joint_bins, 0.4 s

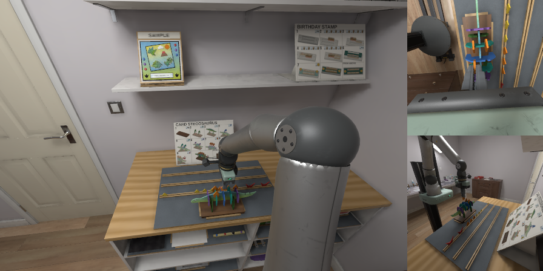R joints 22 19 24 116 -11 46 -82, 476 -11 1024, 0 0 -100, 100 0 0, 3. Torso joints 571. Base. Camera 21 139 1603, 83 -10 -55, -12 -99 0

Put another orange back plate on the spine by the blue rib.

127 132 127 130 126 122 130 0 128 128 128 128
